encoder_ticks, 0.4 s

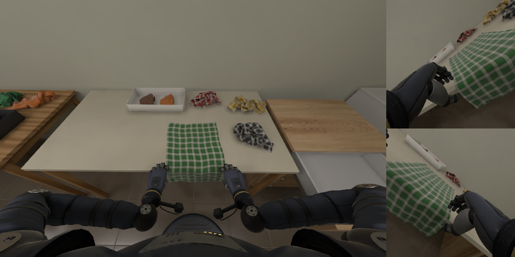R joints 36 53 -108 132 -41 -81 102, 342 -146 856, 41 5 -91, 90 14 42, 40, tips 15 19 124, 21 74 126, 4 74 125, -13 75 122, -27 77 109. L joints 30 47 -100 130 -39 -88 99, 349 129 855, 42 -1 -91, -91 2 -42, 40, tips 15 -20 125, 21 -74 125, 4 -74 125, -13 -75 122, -27 -77 110. Torso joints 765. Base. Head 0 50. Camera 127 0 1472, 64 0 -77, 0 -100 0
2462,2654,814,3553,1579,1131,3205,40,15,19,124,21,74,126,4,74,125,-13,75,122,-27,77,109,2390,2578,905,3532,1603,1044,3175,40,15,-20,125,21,-74,125,4,-74,125,-13,-75,122,-27,-77,110,765,0,0,2048,2047,2618

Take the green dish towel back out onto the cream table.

2570,2723,831,3551,1710,1336,3144,40,15,20,124,21,73,126,4,73,125,-13,74,122,-28,76,109,2437,2585,962,3536,1741,1079,3137,40,15,-20,125,21,-74,125,4,-75,125,-13,-75,122,-27,-77,110,765,0,0,2048,2047,2618
